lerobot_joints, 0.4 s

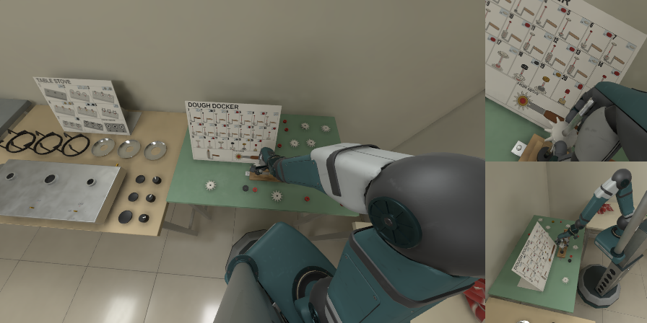R joints -62 20 135 -15 26, 252 426 119, -19 20 -96, 74 67 0, 19, tips 15 22 107, 17 67 108, 6 45 65. Torso joints 691. Base. Head 50 62. Camera -18 222 763, 30 36 -88, 76 -65 0
{"j1.pos": -62.3, "j2.pos": 20.0, "j3.pos": 134.9, "j4.pos": -14.7, "j5.pos": 25.6, "grip.pos": 20, "thumb_x.pos": 15.4, "thumb_y.pos": 21.7, "thumb_z.pos": 107.3, "index_x.pos": 17.2, "index_y.pos": 66.7, "index_z.pos": 108.1, "middle_x.pos": 6.1, "middle_y.pos": 44.6, "middle_z.pos": 64.7, "t1.pos": 690.6, "forward.pos": 0.0, "left.pos": 0.0, "turn_left.pos": 0.0, "pan.pos": 49.6, "tilt.pos": 62.1}

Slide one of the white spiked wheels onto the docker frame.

{"j1.pos": -62.1, "j2.pos": 33.5, "j3.pos": 133.6, "j4.pos": -27.1, "j5.pos": 25.6, "grip.pos": 4, "thumb_x.pos": 15.4, "thumb_y.pos": 25.2, "thumb_z.pos": 105.3, "index_x.pos": 18.2, "index_y.pos": 59.7, "index_z.pos": 105.0, "middle_x.pos": 6.1, "middle_y.pos": 44.6, "middle_z.pos": 63.7, "t1.pos": 690.7, "forward.pos": 0.0, "left.pos": 0.0, "turn_left.pos": 0.0, "pan.pos": 49.5, "tilt.pos": 62.1}
